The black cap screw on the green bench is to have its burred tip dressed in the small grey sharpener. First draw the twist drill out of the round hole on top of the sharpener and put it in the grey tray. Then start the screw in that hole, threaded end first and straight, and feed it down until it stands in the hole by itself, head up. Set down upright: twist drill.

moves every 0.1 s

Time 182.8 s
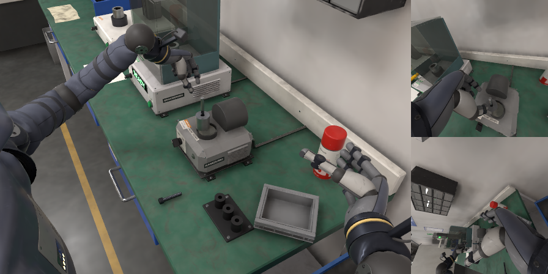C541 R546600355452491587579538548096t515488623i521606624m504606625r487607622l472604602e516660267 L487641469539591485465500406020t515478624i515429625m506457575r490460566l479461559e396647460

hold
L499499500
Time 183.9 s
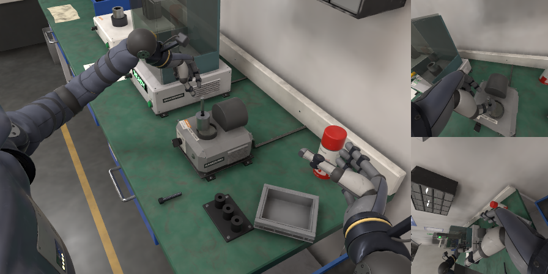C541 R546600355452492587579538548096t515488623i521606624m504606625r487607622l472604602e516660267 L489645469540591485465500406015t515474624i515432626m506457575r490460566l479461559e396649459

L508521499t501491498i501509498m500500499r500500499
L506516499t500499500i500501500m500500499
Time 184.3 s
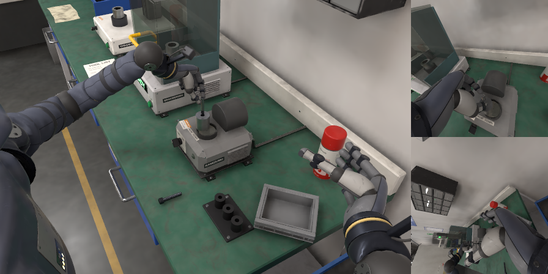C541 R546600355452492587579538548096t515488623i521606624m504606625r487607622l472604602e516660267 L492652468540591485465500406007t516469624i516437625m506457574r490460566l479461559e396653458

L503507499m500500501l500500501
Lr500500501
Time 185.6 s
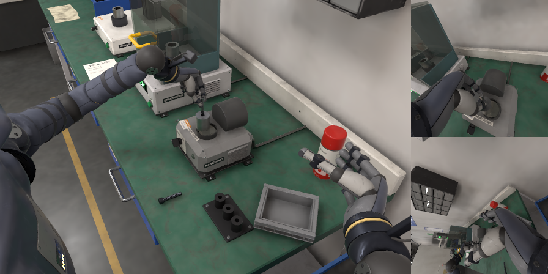C541 R546600355452492587579538548096t515488623i521606624m504606625r487607622l472604602e516660267 L493654468540591485465500406004t515468624i516440626m506457575r490460566l478461560e396654457

Lt500496500i501506500
Lt500496500i501506500
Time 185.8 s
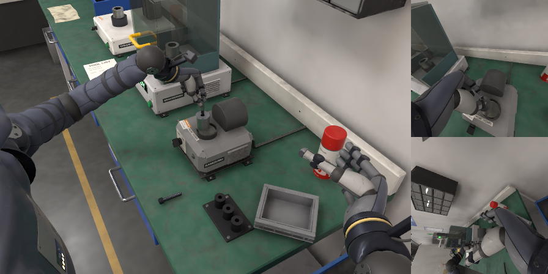C541 R546600355452492587579538548096t515488623i521606624m504606625r487607622l472604602e516660267 L493654468540591485465500406002t515466624i516442626m506457575r490460566l478461560e396654457

Lt500496500i501506500
Lt500498499i500504498l500500499
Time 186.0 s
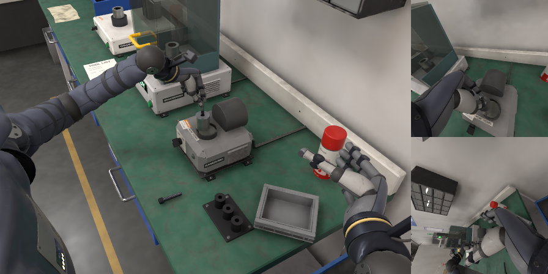C541 R546600355452492587579538548096t515488623i521606624m504606625r487607622l472604602e516660267 L493654468540591485465500406000t515466625i516444627m506457575r490460566l478461560e396654457

Lt501493498i501508497m500500498r500500498l500500498
Lt502489496i502511495m500500497r500500497l501500497
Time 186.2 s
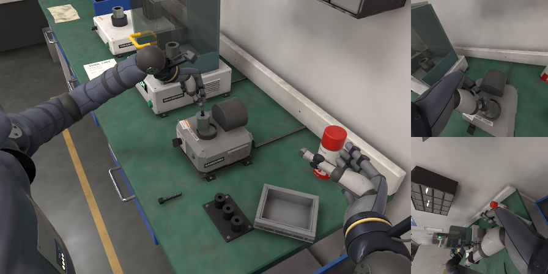C541 R546600355452492587579538548096t515488623i521606624m504606625r487607622l472604602e516660267 L493654468540591485465500406000t515466624i516445626m506457574r490460565l478461559e396654457

Lt501488496m500500497
Lt501487496i502512496m500500497r500500497l501499497
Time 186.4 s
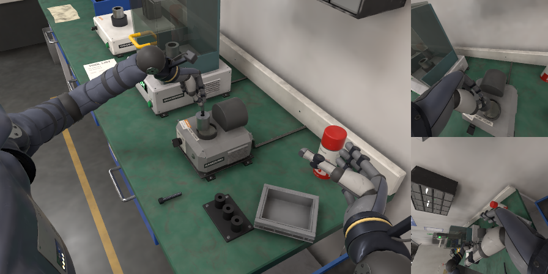C541 R546600355452492587579538548096t515488623i521606624m504606625r487607622l472604602e516660267 L493654468540591485465500406000t515464624i517445626m506457572r490460564l479461557e396654457

Lt501488496m500500497r500500497
Lm500500497l500500498
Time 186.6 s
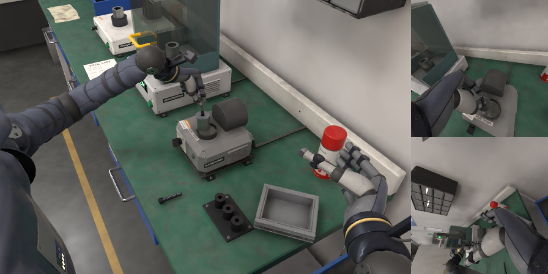C541 R546600355452492587579538548096t515488623i521606624m504606625r487607622l472604602e516660267 L493654468540591485465500406000t515464624i516445626m506456570r490460562l479460555e396654457

Lm500500497r500500497l500500498
hold
Lm500500497r500500497l500499498
hold
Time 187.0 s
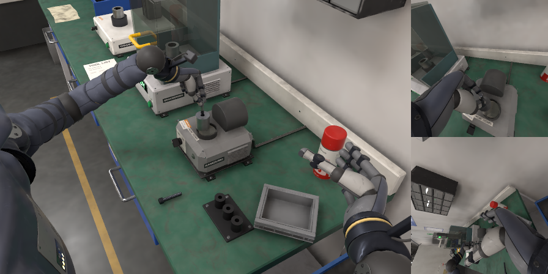C541 R546600355452492587579538548096t515488623i521606624m504606625r487607622l472604602e516660267 L493654468540591485465500406000t515464624i516445626m506456566r491460559l479460553e396654457

Lm500500497r499499498l500499498
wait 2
Lm500499498r500499499l500499499
hold
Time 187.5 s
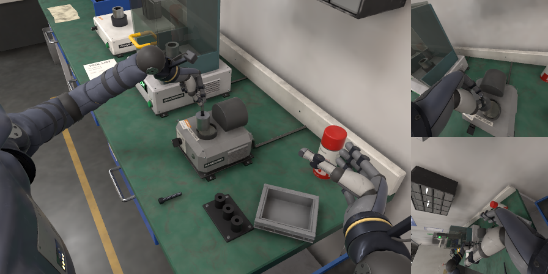C541 R546600355452492587579538548096t515488623i521606624m504606625r487607622l472604602e516660267 L493654468540591485465500406000t515464624i516445626m506456563r490459557l478458551e396654457

hold
L500494500r500498499
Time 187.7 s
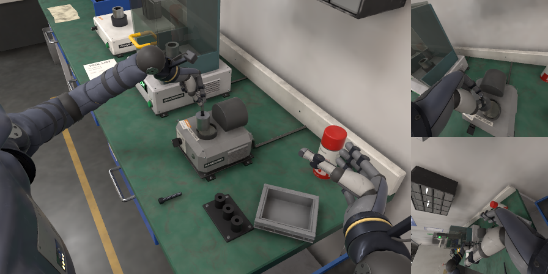C541 R546600355452492587579538548096t515488623i521606624m504606625r487607622l472604602e516660267 L493654468540591485465500406000t515464624i516445626m506455563r490458556l478458551e396654457

L500488500
L500483500
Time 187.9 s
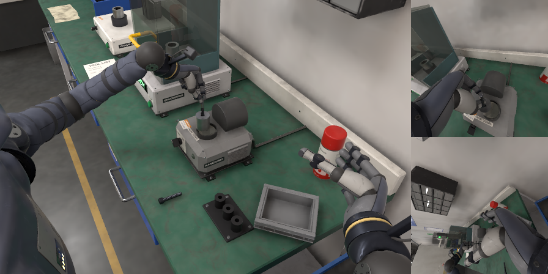C541 R546600355452492587579538548096t515488623i521606624m504606625r487607622l472604602e516660267 L493651468540591485465500406000t515464624i516445626m506455563r490457556l478458551e397653457

L499481500
L499478500
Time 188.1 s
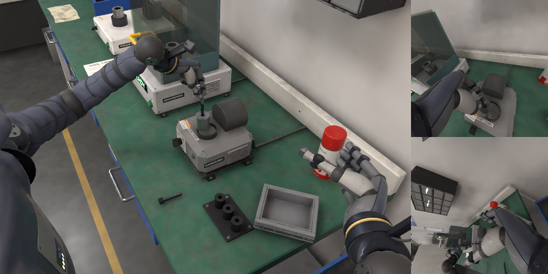C541 R546600355452492587579538548096t515488623i521606624m504606625r487607622l472604602e516660267 L493646468539591485465500406000t515464624i516445626m506455563r490457556l478458551e399651458

L500476499
L500475499
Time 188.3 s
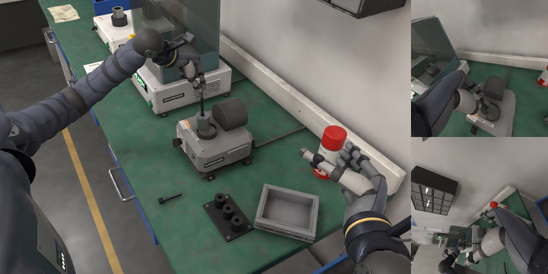C541 R546600355452492587579538548096t515488623i521606624m504606625r487607622l472604602e516660267 L493641468540591485465500406000t515464624i516445626m506455563r490457556l478458551e401649458

L500475499
L501475499
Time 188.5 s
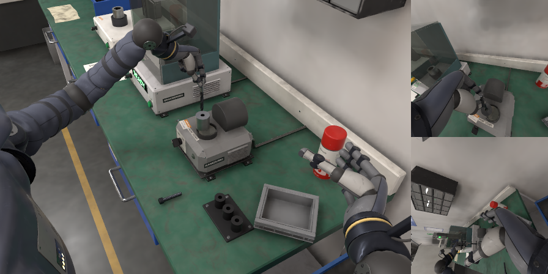C541 R546600355452492587579538548096t515488623i521606624m504606625r487607622l472604602e516660267 L493637468540591485465500406000t515464624i516445626m506455563r490457556l478458551e404646459

L504477496
L512490487500503500500
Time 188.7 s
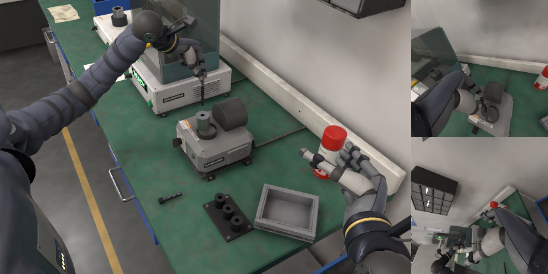C541 R546600355452492587579538548096t515488623i521606624m504606625r487607622l472604602e516660267 L494631467540591485465500406000t515464624i516445626m506455563r490457556l478458551e407644459

L521504478500506500500
L526513472500507500500e516505494
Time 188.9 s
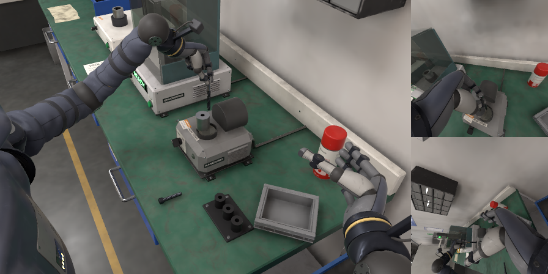C541 R546600355452492587579538548096t515488623i521606624m504606625r487607622l472604602e516660267 L499633461539591483460500408000t515464624i516445626m506455563r490457556l478458551e411644458

L528515470500507500500
L529515469500508500500
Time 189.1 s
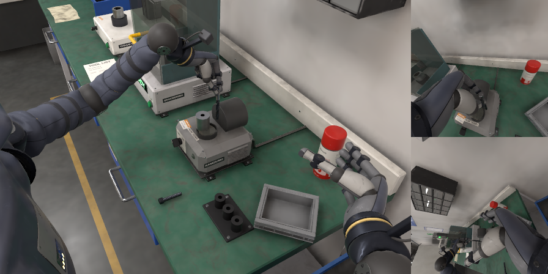C541 R546600355452492587579538548096t515488623i521606624m504606625r487607622l472604602e516660267 L506637454537591481455500411000t515464624i516445626m506455563r490457556l478458551e415645456

L529515469500508499500t502489497
L529516469500508499500
